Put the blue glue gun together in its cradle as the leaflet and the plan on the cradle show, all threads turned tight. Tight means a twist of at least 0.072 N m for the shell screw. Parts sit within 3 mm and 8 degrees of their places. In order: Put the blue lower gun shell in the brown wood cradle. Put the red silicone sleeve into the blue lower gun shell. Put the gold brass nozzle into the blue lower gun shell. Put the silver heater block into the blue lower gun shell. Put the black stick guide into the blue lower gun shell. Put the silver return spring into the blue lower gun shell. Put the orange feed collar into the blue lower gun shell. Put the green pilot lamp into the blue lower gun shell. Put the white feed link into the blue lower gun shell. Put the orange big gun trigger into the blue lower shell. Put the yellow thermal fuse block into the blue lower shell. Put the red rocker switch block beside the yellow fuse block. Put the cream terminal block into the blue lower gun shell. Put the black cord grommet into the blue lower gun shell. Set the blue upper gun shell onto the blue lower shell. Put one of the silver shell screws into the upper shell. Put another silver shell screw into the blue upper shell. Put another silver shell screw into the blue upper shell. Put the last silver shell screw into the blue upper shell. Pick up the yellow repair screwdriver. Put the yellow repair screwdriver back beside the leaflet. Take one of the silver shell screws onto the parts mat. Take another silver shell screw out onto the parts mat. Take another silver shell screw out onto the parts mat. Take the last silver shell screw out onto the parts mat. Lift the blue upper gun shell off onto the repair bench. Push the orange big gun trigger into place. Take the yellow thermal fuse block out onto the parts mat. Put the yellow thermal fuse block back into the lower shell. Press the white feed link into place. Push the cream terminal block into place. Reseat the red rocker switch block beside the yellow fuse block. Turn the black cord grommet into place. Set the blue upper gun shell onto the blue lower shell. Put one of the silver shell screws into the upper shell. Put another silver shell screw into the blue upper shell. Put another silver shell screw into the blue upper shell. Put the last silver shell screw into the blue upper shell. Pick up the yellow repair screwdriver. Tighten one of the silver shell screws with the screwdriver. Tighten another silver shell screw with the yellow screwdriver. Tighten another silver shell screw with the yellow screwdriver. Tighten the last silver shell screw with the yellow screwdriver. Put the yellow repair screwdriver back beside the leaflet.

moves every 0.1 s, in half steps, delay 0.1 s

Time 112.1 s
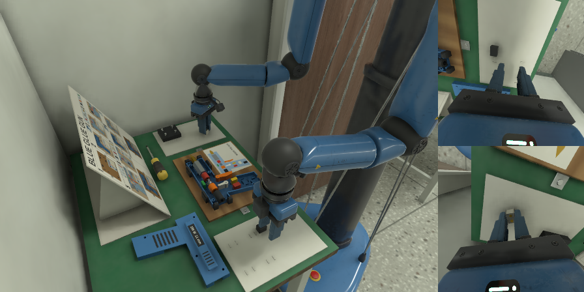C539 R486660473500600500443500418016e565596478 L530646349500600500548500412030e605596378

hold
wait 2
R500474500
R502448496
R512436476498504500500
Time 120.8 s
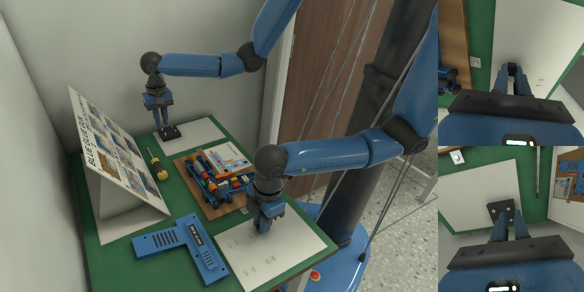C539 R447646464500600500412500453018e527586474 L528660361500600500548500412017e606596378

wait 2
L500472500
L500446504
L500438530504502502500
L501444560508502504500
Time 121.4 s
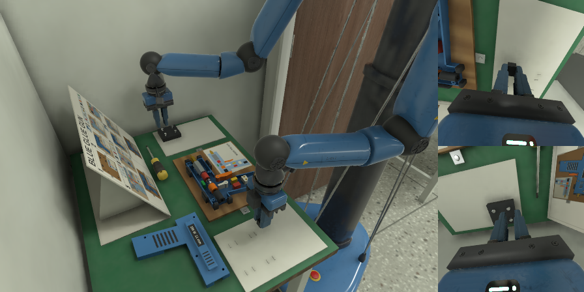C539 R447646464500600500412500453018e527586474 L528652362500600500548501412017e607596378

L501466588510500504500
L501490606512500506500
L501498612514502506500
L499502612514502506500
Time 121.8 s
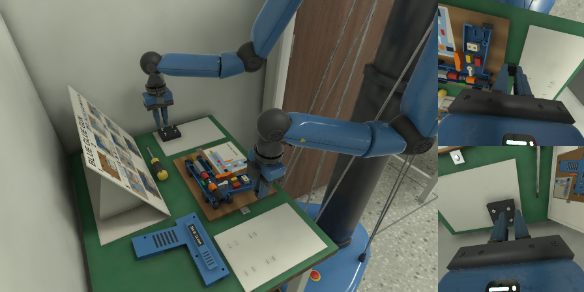C539 R447646464500600500412500453018e527586474 L528646383496600508547509412017e610596378

L501512602512500506500
L501524586512500506500
L500536552
L500540520504500502500
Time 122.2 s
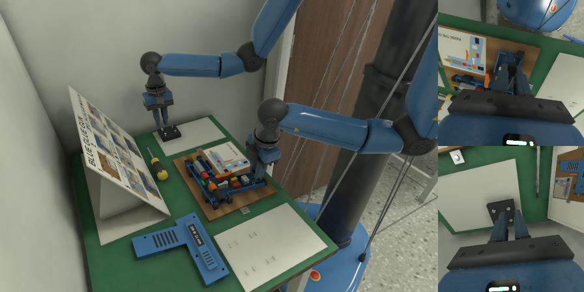C539 R447646464500600500412500453018e527586474 L528649403492598516546518413017e611596377

L500526504
hold
hold
hold
hold
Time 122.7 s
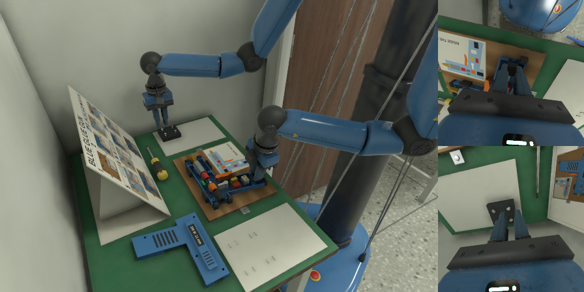C539 R447646464500600500412500453018e527586474 L528654404491598517546519413017e611596377

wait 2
L500504500
L502506500
L502506500
L500506500
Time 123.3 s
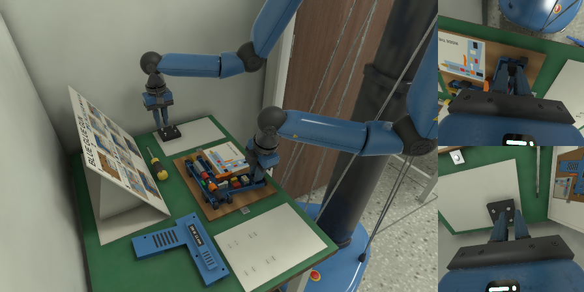C539 R447646464500600500412500453018e527586474 L528655404491598517546519413017e611596377

L500504498
L502502498498500500500
L502502500490500494500
L500504502482500490500
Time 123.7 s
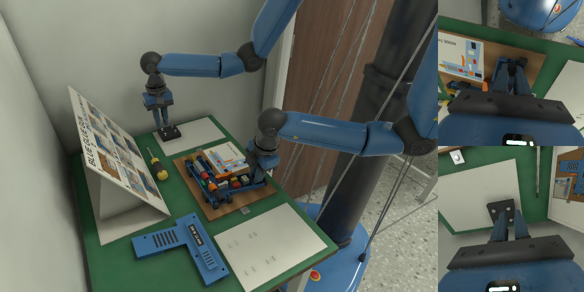C539 R447646464500600500412500453018e527586474 L528656404491598516546518413017e612596377

L498506502480500488500
L498506502480500490500
L498504502488500494500
hold
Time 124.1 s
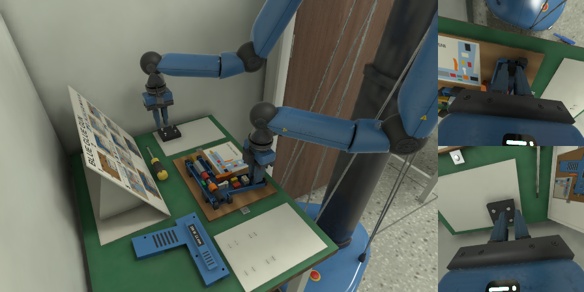C539 R447646464500600500412500453018e527586474 L528657404499600502547502412017e605596379

hold
hold
L502500500500500500510
L502500500500500500505
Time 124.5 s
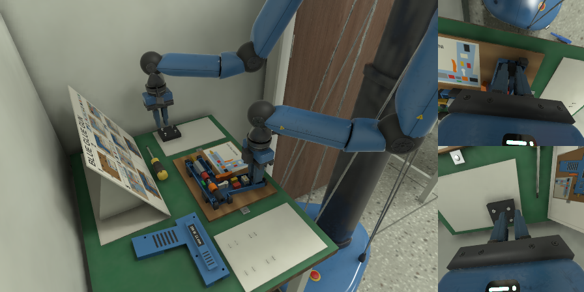C539 R447646464500600500412500453018e527586474 L528657405500600500547500412017e604596379

L500500500
hold
hold
hold
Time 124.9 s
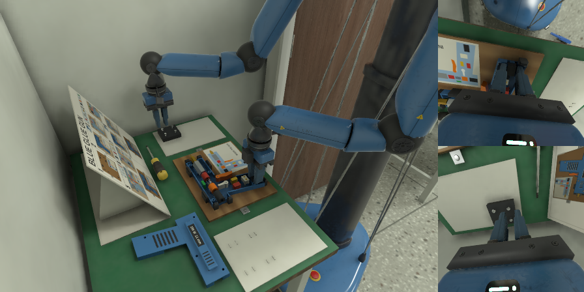C539 R447646464500600500412500453018e527586474 L528657405500600500547500412022e604596379

hold
L500498500
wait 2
L500474500
L498448496500498500520
L482444478500482500500
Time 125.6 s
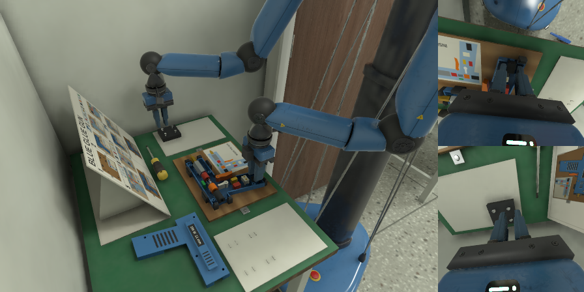C539 R447646464500600500412500453018e527586474 L528653404500600500547500412022e604596379

L464450458500462500500
L445470439500444498500
L435492425500432498500
L431500419498428500500
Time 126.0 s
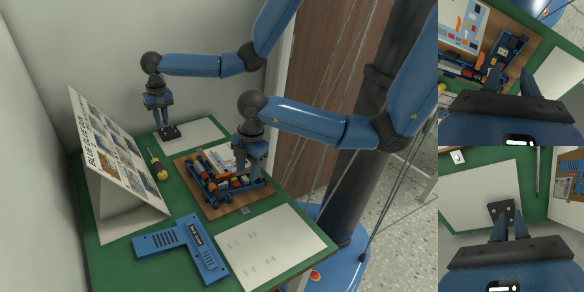C539 R447646464500600500412500453018e527586474 L519644394500600501574500432042e598595380

L431500419498428500500
L431500419500428500500
L429500419500426502500
L429500419498426500500
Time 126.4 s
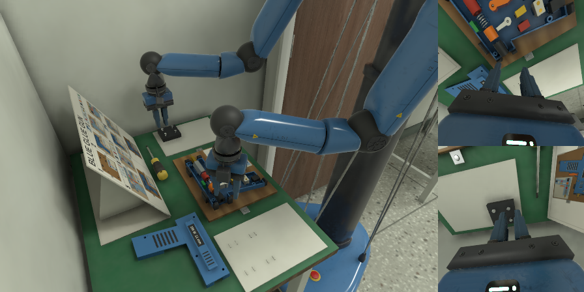C539 R447646464500600500412500453018e527586474 L503644375500600501598500482042e585593378

L431500421498428500500
L435506425498432502500
L443516435498442502500
L464528458500462500500
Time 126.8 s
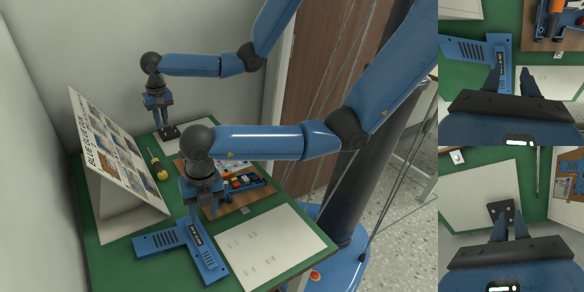C539 R447646464500600500412500453018e527586474 L489646358500600500593500536042e569588372

L486534482500484500500
L498524498
hold
L502500502
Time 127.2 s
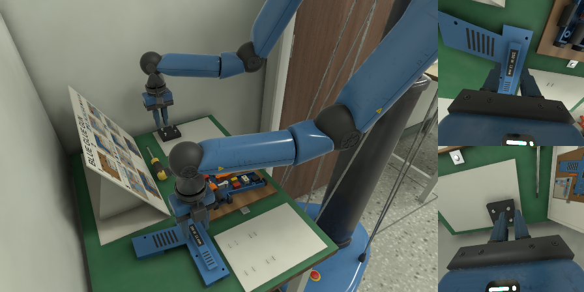C539 R447646464500600500412500453018e527586474 L485651354500600500588499547042e563584369

hold
hold
hold
hold
L500516500
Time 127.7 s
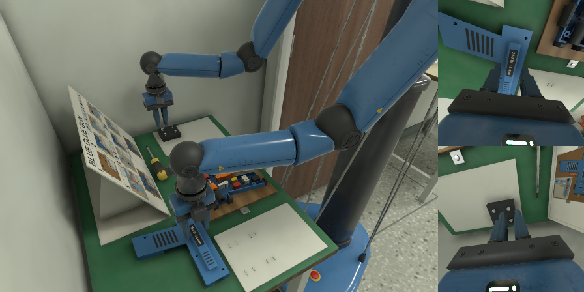C539 R447646464500600500412500453018e527586474 L485651354500600500589500546042e563584370

L500532500
L500536500
L500532500
L500518500
